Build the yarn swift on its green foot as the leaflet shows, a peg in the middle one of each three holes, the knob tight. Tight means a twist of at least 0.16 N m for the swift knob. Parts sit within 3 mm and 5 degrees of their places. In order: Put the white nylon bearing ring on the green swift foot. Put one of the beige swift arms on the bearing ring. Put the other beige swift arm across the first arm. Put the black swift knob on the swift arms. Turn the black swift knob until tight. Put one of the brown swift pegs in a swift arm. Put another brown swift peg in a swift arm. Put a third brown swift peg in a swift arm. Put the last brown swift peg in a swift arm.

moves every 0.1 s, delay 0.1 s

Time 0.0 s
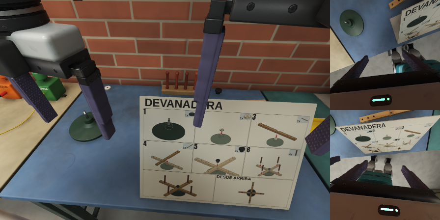C543 R528541281500600500596500471128e595487249 L458557297500600500596500471128e387492271 E518543

hold
R500497500 L500497500
R500491500e500491500 L500491500e500491500
R500485500e500483500 L500485500e500483500
R500484500e500482500 L500484500e500482501
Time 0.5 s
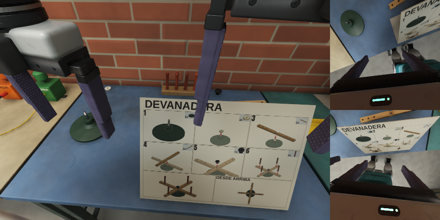C543 R528540281500600500596500471128e595487249 L458557297500600500596500471128e388492270 E518543

R500490500e500489500 L500490500e500489501
hold
hold
hold
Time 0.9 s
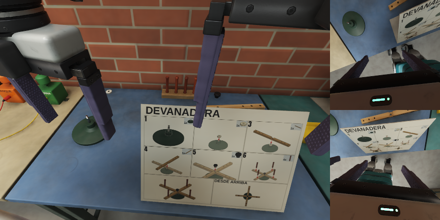C543 R528541281500600500596500471128e595487249 L458557297500600500596500471128e387492271 E518543

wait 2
B500500504
B500500512
B500500523
B500500532
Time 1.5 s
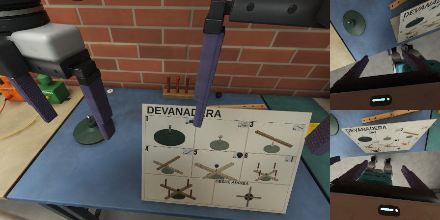C543 R528541281500600500596500471128e595487250 L458557297500600500596500471128e387492269 E518543

R499500500 L499500500 B500500541
B500500549
B500500556
B500500563
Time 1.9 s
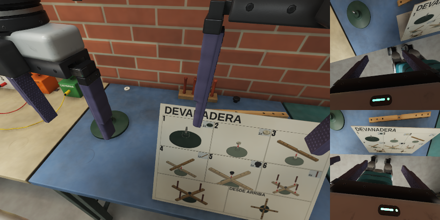C543 R528541281500600500596500471128e595487249 L457557297500600500596500471128e387492270 E518543

L499500499 B500500568
B500500573
B500500576
R499500500 B500500579
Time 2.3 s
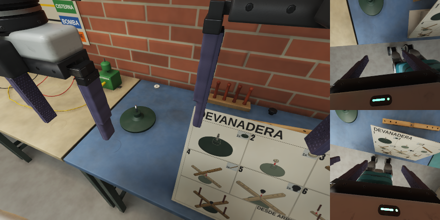C543 R528541281500600500596500471128e594487252 L457557297500600500596500471128e385492267 E518543

B500500580
B500500580
B500500579
B500500576
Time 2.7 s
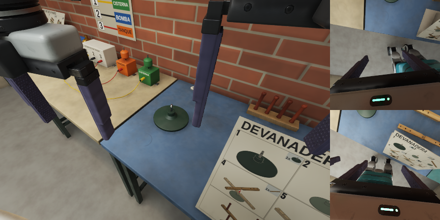C543 R528541281500600500596500471128e594487252 L457557297500600500596500471128e385492267 E518543

B500500572
B500500568
B500500562
B500500555
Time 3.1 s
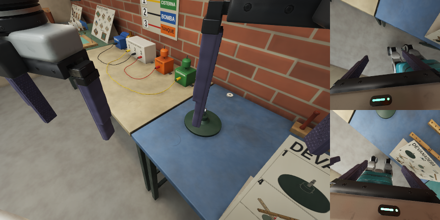C543 R528541281500600500596500471128e594487251 L457557297500600500596500471128e386492268 E518543

R501500500 L501500500 B500500548
B500500540
B500500531
B500500521
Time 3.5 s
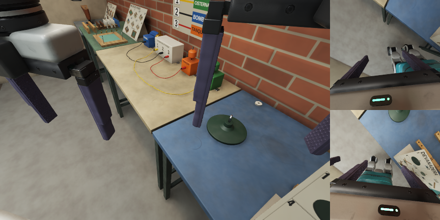C543 R528541281500600500596500471128e595487249 L458557297500600500596500471128e387492270 E518543

B500500511
R501500500 L501500501 B504500503
B515500500
R501500501 L501500501 B527500500
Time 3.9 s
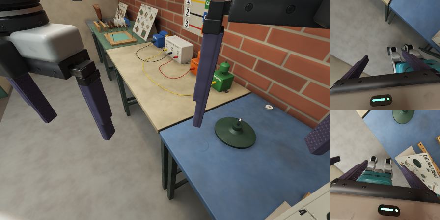C543 R528541281500600500596500471128e595487250 L458557297500600500596500471128e388492271 E518543

B533500500
B527500500
B513500499
B503500493
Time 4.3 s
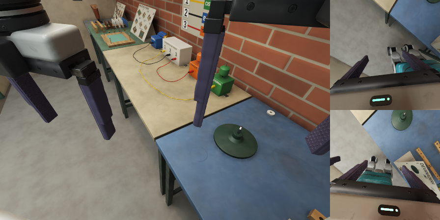C544 R528541281500600500596500471128e595487248 L458557297500600500596500471128e387491270 E518543

B502500483
B505500471
L502501503 B509500460
B513499450
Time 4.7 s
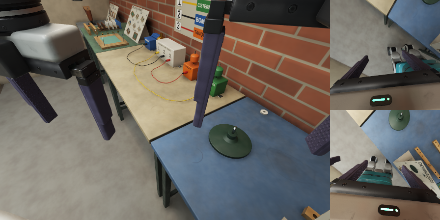C543 R528541281500600500596500471128e596487248 L458557297500600500596500471128e389492273 E518543

R501500499 B515499442
B516499435
L501500501 B517499429
B518499425
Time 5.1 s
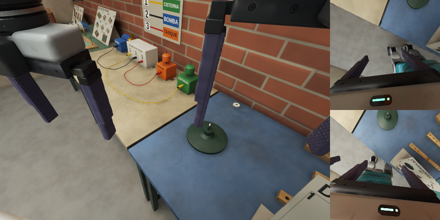C543 R529541281500600500596500471128e595487249 L458557297500600500596500471128e388492271 E518543

B519499423
B519499422
B519499424
B518498427
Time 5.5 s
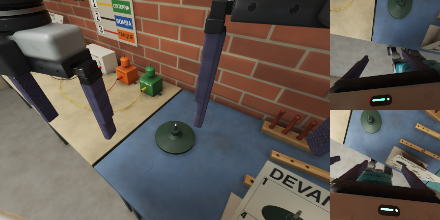C543 R529541281500600500596500471128e596487249 L458557298500600500596500471128e388491271 E518543

B516498432
B514499439
B513500447
B511500457
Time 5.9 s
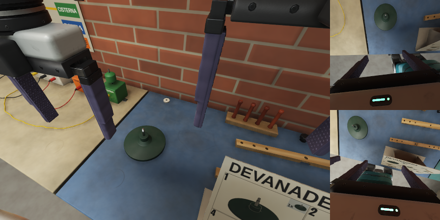C543 R529541281500600500596500471128e596487248 L458557298500600500596500471128e389491273 E518543

L499500500 B508500467
B505500478
B503500489
L499500499
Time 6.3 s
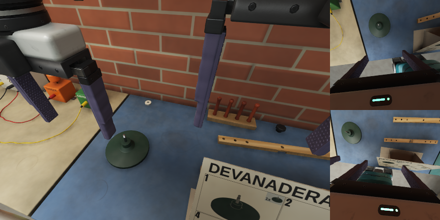C543 R529541281500600500596500471128e595487249 L458557298500600500596500471128e388491271 E518543

R499500500
R499500500
hold
hold
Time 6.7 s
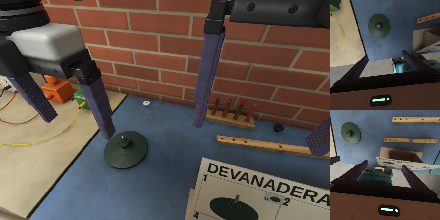C543 R528541281500600500596500471128e595487249 L458557297500600500596500471128e388492271 E518543

hold
L499500501
L498499504501498499500
L496498508501496497500
L493497512502494496500e491507493
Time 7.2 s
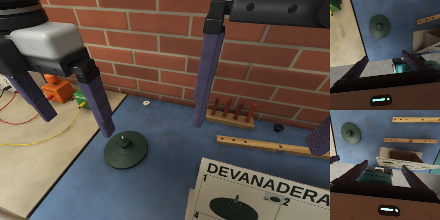C543 R528541281500600500596500471128e595487249 L457557299502600501596498473128e386493270 E518543

L490496515502493496500e490507491
L488496517503492495500e488510491
L486496520503490494500e485515490
L484497522503489493500e484518490
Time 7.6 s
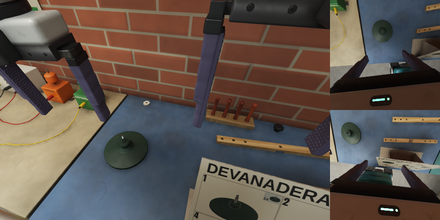C543 R528541281500600500596500471128e595487249 L452555305509600505598492484128e382496267 E518543

L481498524503489492500e484521491
L479500525502488491500e483524491
L478504525502488491500e484528493
L479508526501488491500e485531496
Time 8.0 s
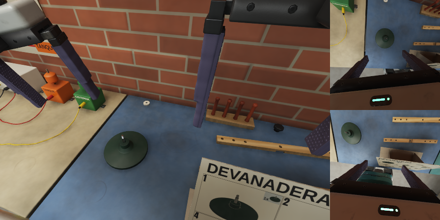C543 R528541281500600500596500471128e595487249 L443555317522597511597477503128e373510262 E518543

L480511526500489491500e488533500
L482515526500490491500e490535502
L486520525499491491500e493536505
L492524525498492492500e496537510
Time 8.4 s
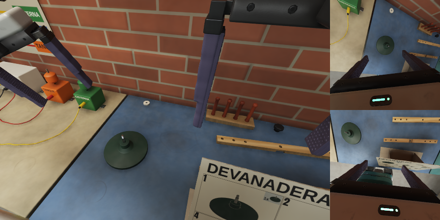C543 R528541281500600500596500471128e595487249 L435562329535593515591463517128e368526263 E518543

L498527525497494493500e500536516
L504529524497496495500e504535518
Re500500500 L510531524497497496500e508532523
L517531523497499498500e511527526
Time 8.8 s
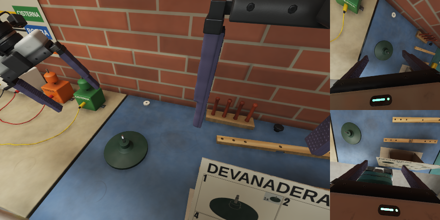C543 R528541281500600500596500471128e595487249 L436574339542590513586456526128e370541271 E518543

L524529523498502500500e516524530
L527528522498503502500e519519531
L529525520499504503500e522513532
L530522519501505505500e523506531
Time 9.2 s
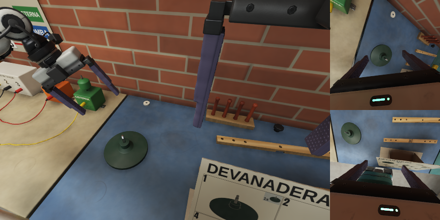C543 R528541281500600500596500471128e595487249 L447586349541591508588458523128e378550286 E518543

L530519518502505507500e525503530
L528515517503505509500e526497529
L526512517504506510500e526492527
L523507517505506510500e524489523
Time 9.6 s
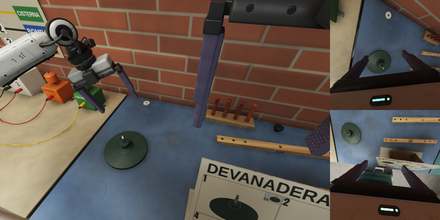C543 R528541281500600500596500471128e595487249 L460594357530595508594470514128e390549299 E518543

L519504516505505510500e523487520
L515502516506504511500e523486518
L512499516507504511500e521486515
L509497515507503510500e518485512
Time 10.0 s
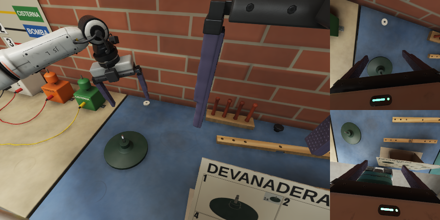C543 R528541281500600500596500471128e595487249 L466595363516598513598483506128e398544306 E518543

L507496514506503509500e516486510
L505495513506502507500e514487507
L503495511505502506500e512489506
L502495508504501505500e509491504
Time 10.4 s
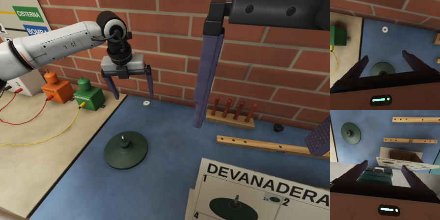C543 R528541281500600500596500471128e595487249 L469593369504598521600495501128e405538311 E518543

L501496505503501504500
L501499503
L500500501
hold
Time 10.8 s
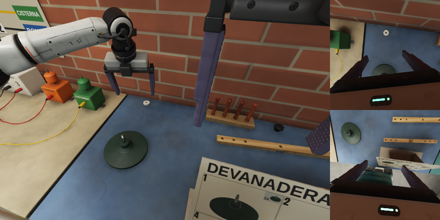C543 R528540281500600500596500471128e595487249 L469591371500597524600500500128e408535312 E518543

hold
L500501501500500500460
L501505507501500500460
L503511514501500500460
L504518522502500500500
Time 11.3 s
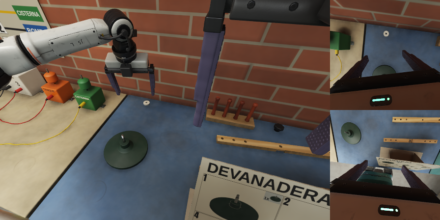C543 R528540281500600500596500471128e595487249 L470593373500597525600500500128e409535312 E518543

L505523529503500500460
L506526534504500500460
L506528536505500500472
L506530537505500500500
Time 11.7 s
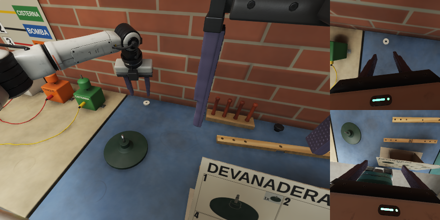C543 R528540281500600500596500471128e595487249 L472605388500596529600500500054e418541316 E518543

L506531536504500500500
L505531530504500500500
L504530523
L502525514503500499500
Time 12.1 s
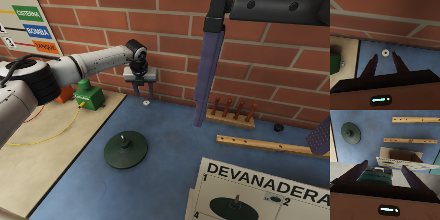C543 R528540281500600500596500471128e595487249 L474618401499595533600501500054e430547318 E518543

L502519507
L500510503
hold
L500500500
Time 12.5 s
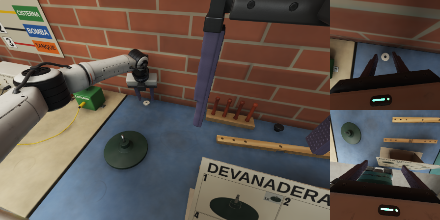C543 R528540281500600500596500471128e595487249 L474623403500594535600500500054e432550318 E518543

hold
hold
L500505500
L500511499
L500513499499500501500
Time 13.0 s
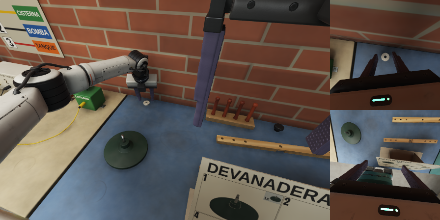C543 R528540281500600500596500471128e595487249 L474626403500594535600500500054e432551318 E518543

L500511500
L501506500500500500500
hold
hold
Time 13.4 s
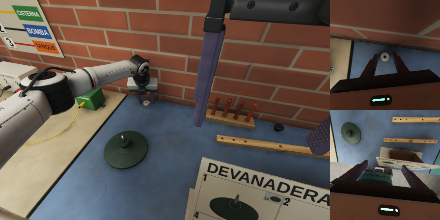C543 R528540281500600500596500471128e595487249 L474629403500594534600500500054e434553318 E518543

L500500500500500500460
L500500500500500500460
L500500500500500500460
L500500500500500500460
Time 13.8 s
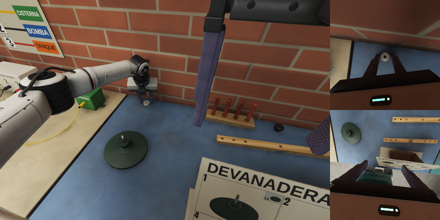C543 R528540281500600500596500471128e595487249 L474629403500594534600500500033e433553318 E518543

L500500500500500500490
L500500500500500500490
L500500500500500500490
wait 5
L500491500
L499480498
L498471491500498500500
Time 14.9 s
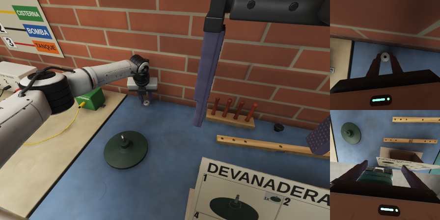C543 R528541281500600500596500471128e595487249 L474626402500594534600500500033e432551318 E518543

L496467481500496500500
L493472467499494500500
L491479457499493500500
L489482453499492500500
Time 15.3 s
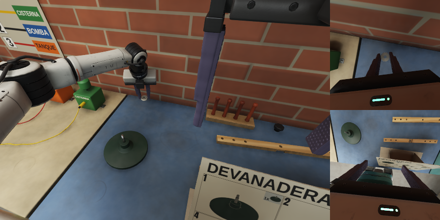C543 R528541281500600500596500471128e595487249 L472613392497594535600500507033e418544316 E518543

L489483451499492500500
L490483451499493500500
L490483451498494500500
L490483452498494500500
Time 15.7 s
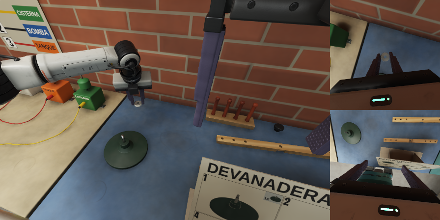C543 R528540281500600500596500471128e595487249 L468606371494593535598500518033e405541310 E518543

L490483452498495500500
L490483452499497501500
L490484452499497501500e483491489
L491490454e486493490
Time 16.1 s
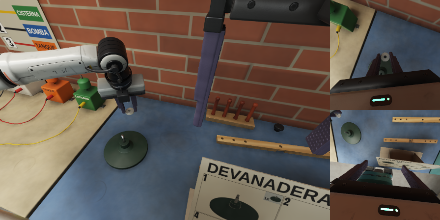C543 R528541281500600500596500471128e595487249 L464598350492594534597500523033e396538305 E518543

L492497459499498500500e488498491
L495507472e492501494
L497513485
L499510494
